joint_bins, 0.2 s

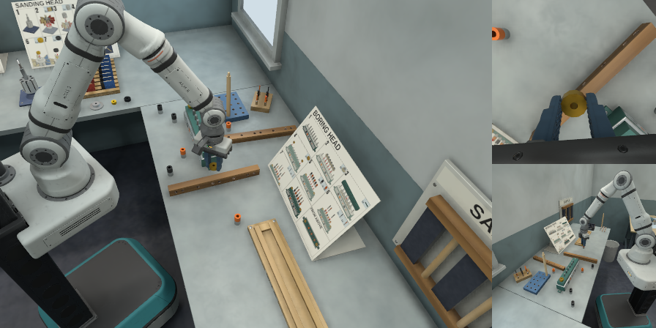R joints 34 28 119 -1 33 -55, 434 -255 145, -1 0 -100, -37 93 0, 28. Torso joints 552. Base. Camera -95 -858 1019, 51 45 -73, 69 -72 4

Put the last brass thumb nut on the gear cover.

107 128 126 129 130 126 0 128 128 128 128
